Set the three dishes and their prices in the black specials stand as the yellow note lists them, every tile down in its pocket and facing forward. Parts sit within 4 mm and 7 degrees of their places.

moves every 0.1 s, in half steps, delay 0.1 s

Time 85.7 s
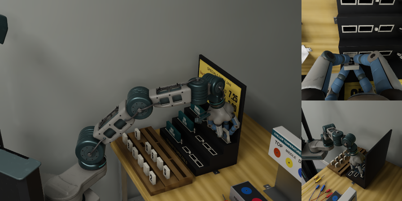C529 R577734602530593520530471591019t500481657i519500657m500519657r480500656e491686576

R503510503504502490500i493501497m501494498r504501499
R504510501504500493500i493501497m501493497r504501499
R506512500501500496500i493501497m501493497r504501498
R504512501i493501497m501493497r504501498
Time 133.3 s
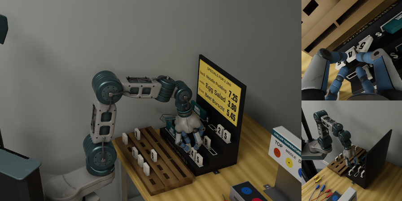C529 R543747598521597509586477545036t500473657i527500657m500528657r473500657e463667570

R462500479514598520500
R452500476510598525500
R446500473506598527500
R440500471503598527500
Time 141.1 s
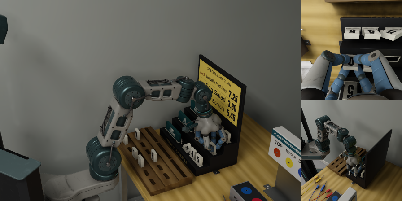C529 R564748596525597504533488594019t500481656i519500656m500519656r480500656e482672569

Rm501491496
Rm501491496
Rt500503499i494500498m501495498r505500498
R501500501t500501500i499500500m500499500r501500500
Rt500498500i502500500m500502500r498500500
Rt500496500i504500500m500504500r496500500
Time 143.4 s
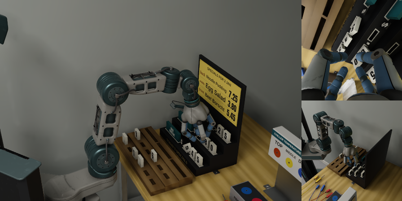C529 R549735596524597505596475511035t500473658i527500657m500527658r473500657e466667568

R405510498522594509500
R402514495519594515500
R398520497515594522500
R396526496511596526500
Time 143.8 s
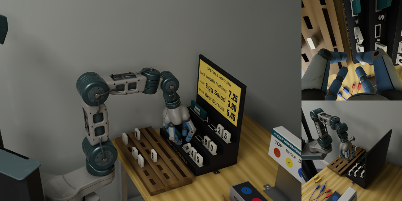C529 R529737595522597504581484444035t500473658i527500657m500527658r473500657e449666565

R399532493504596528500
R402534493499596531500
R412534491492592533500
R426532490489584533500
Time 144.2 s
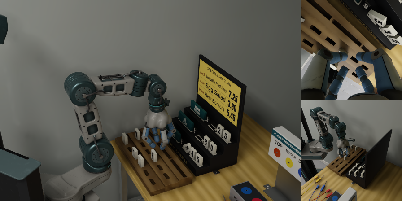C529 R507744594504600499528498404035t500473658i527500657m500527658r473500657e439667567

R441526490487570529500
R454520491486554525500
R470514492488538516500
R484508494492524509500
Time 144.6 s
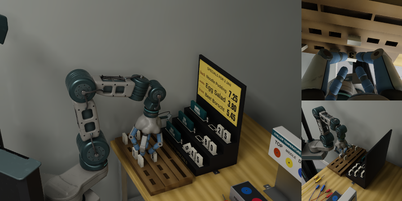C529 R495749592484599495481492402035t500473658i527500657m500527658r473500657e440667572

R493504496496510504500
hold
R500500500499500501500
hold
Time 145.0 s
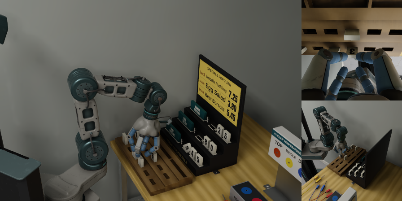C529 R491751591477597492468485407035t500473658i527500657m500527658r473500657e441666573

R500500500500500500500
R500504500
R500516500
R501526501
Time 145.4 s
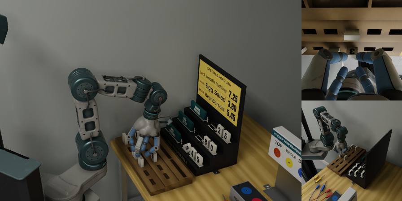C529 R491751591477597492467485407035t500473658i527500657m500527658r473500657e441666574

R501532501
R500534500
R499530499
R499522499t500505500i490500500m500490500r510500500
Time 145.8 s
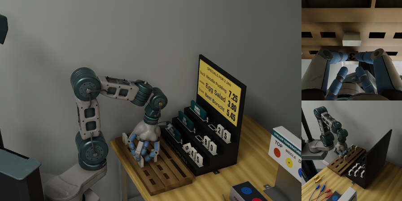C529 R491757591476597492467485407035t500473658i527500657m500527658r473500657e444666575

R500512500
R501506501t500506500i494500500m500495500r505500500
Rt500506500i500500499r504500500
R500502500t500501499i496500498m500496498r503500498
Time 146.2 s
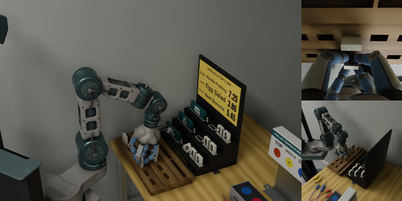C529 R491760591477597492467485407024t500478658i521500658m500521658r480500658e445666575

Rt500503497i491500496m500490496r508500496
Rt500506496i487500495m500486494r512500494
Rt500508497i486500494m500486494r513500494
Rt500507497r512500495
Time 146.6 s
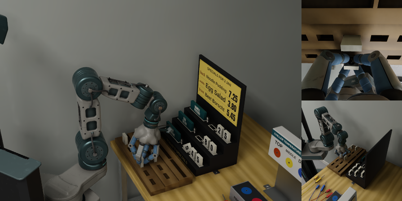C529 R491761591477597492467485407021t500479657i520500657m500519657r481500657e445666575

hold
R500496500
R500490500
R500480500501496499500
R500470500503492500500
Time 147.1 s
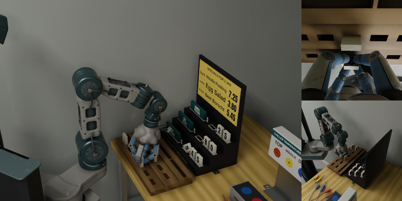C529 R491760591477597492467485407020t500480657i519500657m500519657r482500657e444666575

R506456503505480497500
R513446506508468497500
R522440509512450495500
R532438512515434495500e506502473
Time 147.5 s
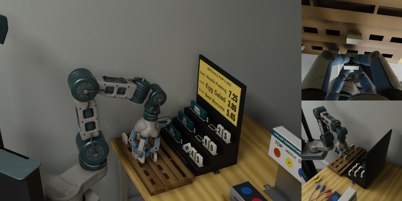C529 R493751592480598493480489403020t500480657i519500657m500519657r482500657e441666573

R543442517515420492500
R555450520516410491500
R565462526516404488500
R572472530513402485500
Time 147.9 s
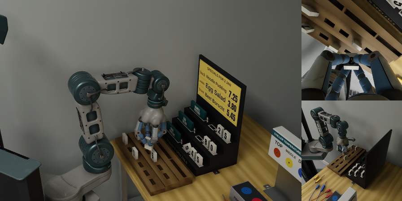C529 R501739595489599495535499406020t500480657i519500657m500519657r482500657e444667567

R578484533510402482500
R578494535508402483500
R580502537503402481500
R581506538500402482500
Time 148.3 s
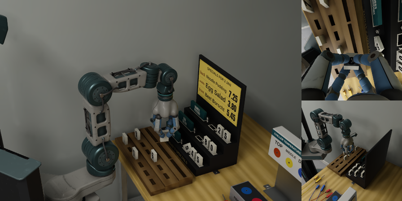C529 R518735602502600500588498452020t500480657i519500657m500518657r482500657e454666565

R582510541497402479500
R582514541495404479500
R576516538492404482500
R570518536488404484500
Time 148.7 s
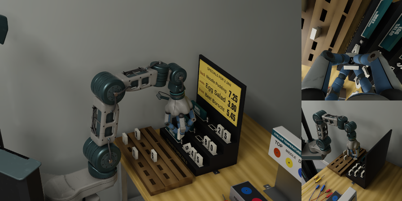C529 R535737611514599504597485521020t500480657i519500657m500518657r482500657e465667569

R563520532486408485500
R551518527487416488500
R541514520488430489500
R529510515491444492500
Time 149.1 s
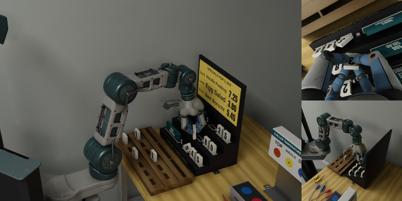C529 R548740618520598506561482577020t500480657i519500657m500518657r482500657e475670574

R518508510493462496500
R510504504494476497500
R504502501
hold
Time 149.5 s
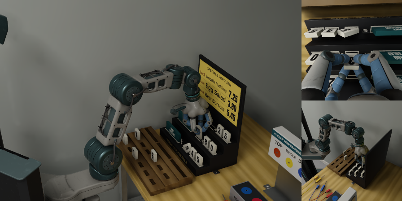C529 R553742620521597507534486593020t500480657i519500657m500518657r482500657e479672576

Rt500506498i487501494m501487494r511501495
Ri487501494m501487494r511501495
Ri487501494m501487494r511501495
R499500501500498500500i487501494m501487494r511501495
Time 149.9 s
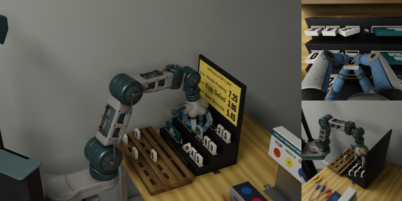C529 R553742620522597507533486593020t500480657i519500657m500518657r482500657e479672576

R499502501i487501494m501487494r511501495
R499506501500498500500i487501494m501487494r511501495
R501510501i487501494m501487494r511501495
R501512501i487501494m501487494r511501495
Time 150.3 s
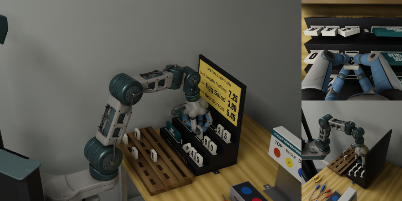C529 R553743620522597507532486594020t500480657i519500657m500518657r482500657e479672576

R500512500i487501494m501487494r511501495
R500510500501500499500i487501494m502487494r511501494
R501510501i487501494m502487494r511501494
R501512501i487501494m502487494r511501495
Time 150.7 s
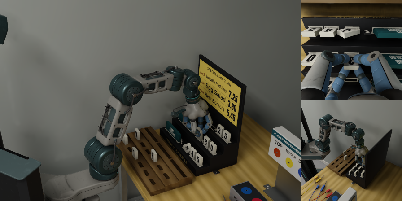C529 R553745620522597507532486594020t500480657i519500657m500518657r482500657e479672576

R501514501500500497500i487501494m502487494r511501495
R501510501i487501494m502487494r511501495
R501504501i487501494m502487494r511501495
Ri487501494m502487493r511501494
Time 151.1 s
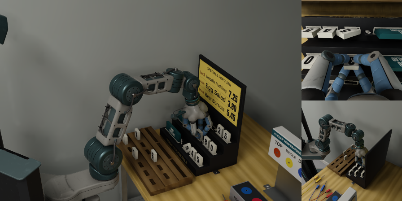C529 R553747620523597508532485594020t500480657i519500657m500518657r482500657e479672576

Ri487501494m502487494r511501495
Ri487501494m502487494r511501495
Rt500505498i489501495m501489495r510501496
R500502500t500502499i495501498m501495498r504501498
R500500500t500499500i501500500m500501500r499500500
Rt500497500i503500500m500503500r497500500
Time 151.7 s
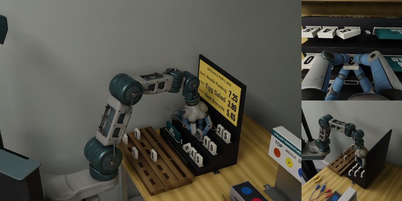C529 R553747620523597508532485594020t500480657i519500657m500519658r482500657e479672576

R501500501t500495500i505500500m500504500r496500500
Rt500491500i510500500m500510500r490500500
Ri510500500m500510500r490500500
Rt500497501i505500500m500506500r494500500
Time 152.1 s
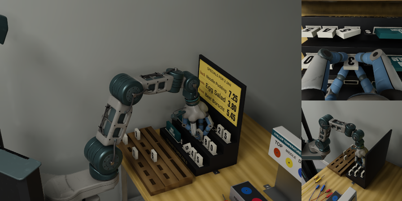C529 R553747620523597508532485594035t500472657i527500658m500526658r474500657e479672576

R500496500t500502501i499500500m500499500r501500500
R500488500t500503500i497500500
R499476499501500501500r502500500
R497462497504500501500
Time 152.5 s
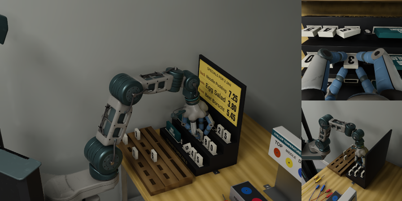C529 R553746620523597508532485594037t500472658i528500658m500528658r472500657e479672576

R492456491511502502500
R480462480523502504500
R468478466533502508500
R458498457539500511500
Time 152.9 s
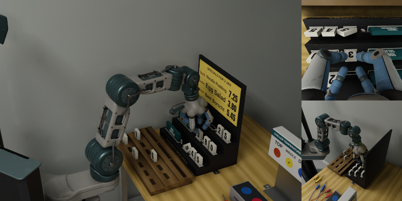C529 R550738618522596519533475591035t500473657i527500657m500527658r473500657e476670570

R455522457543500512500
R460548461542500513500
R471560466535502512500
R486552477525502509500
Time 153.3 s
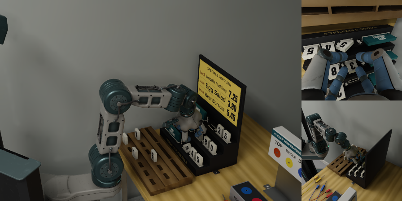C529 R542744610515588544536453581035t500473657i527500657m500527658r473500657e471667554

R494534489514500505500
R498516496
hold
hold
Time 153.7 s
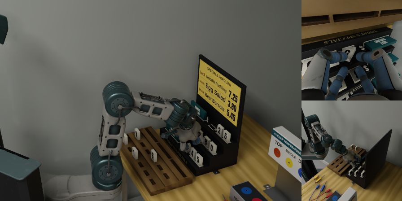C529 R541750609513584552538447576035t500473657i527500657m500527658r473500657e474668550

R501508499
R501518499
R503528500
R501530501
R501528501
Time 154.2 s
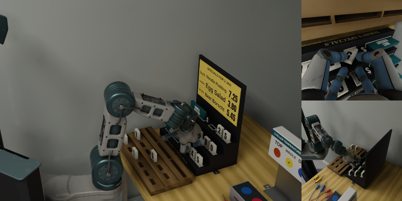C529 R541753608513584552538447576035t500473657i527500657m500527658r473500657e475668550

R500522500t500506500i494500500m500494500r506500500
R500514500t500510500i490500500r510500500
R500506500t500505500i495500500m500494500r505500500
Rt500501500i495500500m500494500r502500500
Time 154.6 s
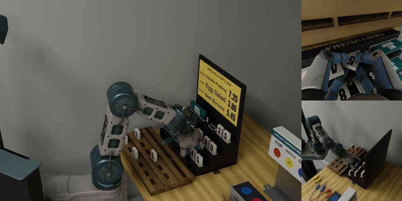C529 R541758609513584552538447576026t500478658i523500658m500523658r477500658e477669551

R499502501t500503499i496500498m500495498r505500498
Rt500506497i492500496m500492496r510500496
Rt500509496i488500494m500488493r514500493
hold
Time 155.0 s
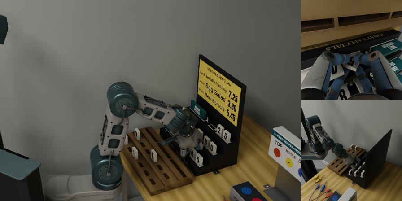C529 R541758609513584552538447576021t500480657i520500657m500520658r480500658e477669551

R500500500r512500494
hold
Rm500490495
R501498501
R501496501
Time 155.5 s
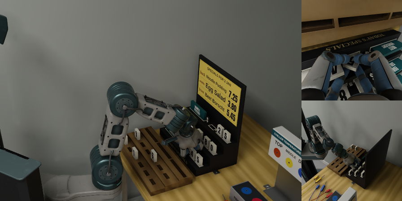C529 R541758608512585552538448576020t500481657i520500657m500520657r481500657e477669551

R500492503496500499500
R499488504488500495500
R496486507481502491500
R493488510474502487500
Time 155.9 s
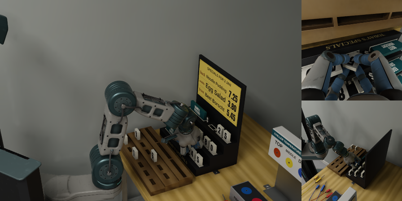C529 R541756609514587547537451579020t500481657i520500657m500520657r481500657e476668552

R494488513467502486500
R495488514464502484500
R492490515464502484500
R494492513462500485500
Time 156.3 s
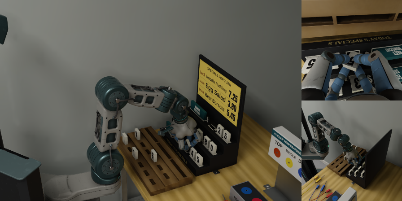C529 R540755611522593529534465587020t500481657i520500657m500520657r481500657e468667558

R494492513462500485500
R494494513462502485500
R494496513462502485500
R495500512462502485500i489499494m500491496r510499495
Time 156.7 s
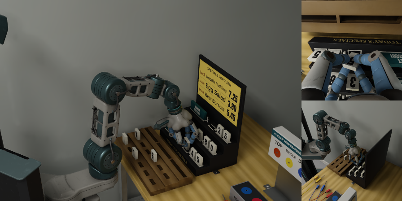C529 R539753612532595505532485594020t500481657i520500657m500519656r481500657e464667568

R493500510465502488500i489499495r510499496
R493500507471502490500i489499495r510499496
R496500504481500494500i489499495r510499496
Ri489498494r510498495
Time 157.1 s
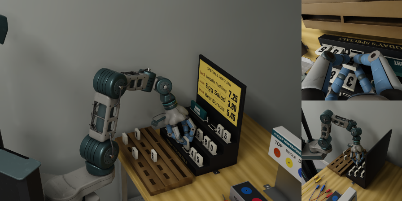C529 R538752614540590483532504595019t500481657i519500657m500519656r481500657e464669582

Ri489498494r510498495
R499500499499502499500i489498494r510498495
Ri489498495m500492497r510498496
Ri489498495r510498496
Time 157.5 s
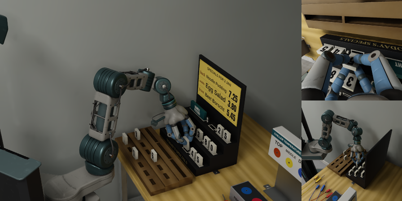C529 R538752614541589479533507594019t500481657i519500657m500519656r481500657e464670584

Ri489498495r510498496
R503502500499498501500i489498495r510498495
R501504501497498503500t500508496i489498495r510498495
R501508501497500503500i489498495r510498495
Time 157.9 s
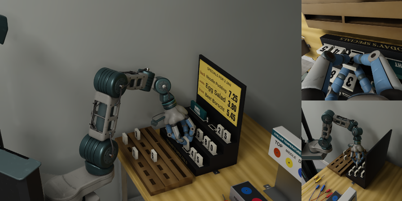C529 R538753614540589479532508594019t500481657i519500657m500519657r481500657e465670584

R500510500497500503500i489498494r510498495
R500512500i489498494r510498495
R503512500i489498495r510498496
R503512500i489498495r510498495
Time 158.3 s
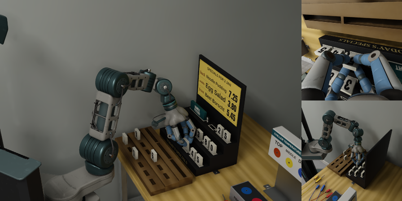C529 R538755614539589477532510594019t500481657i519500656m500519657r481500656e466671586

R501512501501498499500i489498495r510498495
R500512500i489498495r510498495
R500510500i489498495r510498495
Ri489498495r510498495
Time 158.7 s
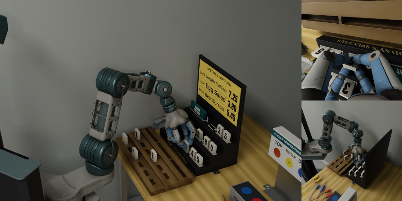C529 R538757614540589478531509595019t500481657i519500656m500519657r481500657e466671586

Ri490498495r510498495
Rt500507497i490498495r510498496
Ri490498495r510498496
Ri490498495r510498495
R500502500501498499500t500504498i495499498m500496498r505499498
R500498500503498494500t500500499i500500501m500499500r500500499
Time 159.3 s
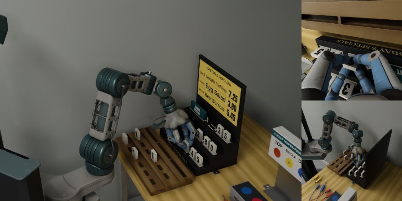C529 R538758614540589478531509595019t500481657i519500656m500519657r481500657e466671586

R500498500504498493500t500498500i502500500m500502500r498500500
R500498500t500496500i504500500m500504500r496500500
Rt500493500i508500499m500507499r493500500
Rt500492501i509500500m500508500r492500500
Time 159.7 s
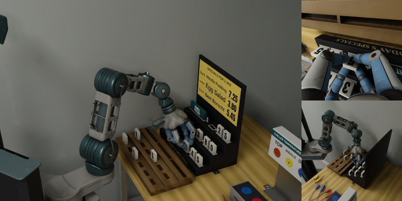C529 R538757614543588480530506595025t500478657i521500657m500522657r478500657e465670585

Rt500495501i506500501m500505501r495500501
Ri502500501m500502501
R500498500i501500500
R500486500t500504499i495500498m500494498r506500498
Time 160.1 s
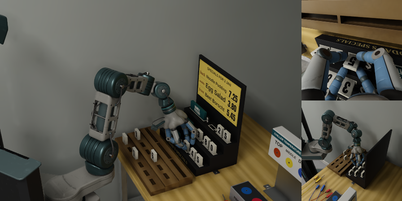C529 R539757614543588480530506595039t500471658i529500657m500529658r471500658e465670584

R500470500500498503500t500501500i499500500m500499500r501500500
R500454500498492509500
R499448501495482514500i501500501
R490462508493466520500
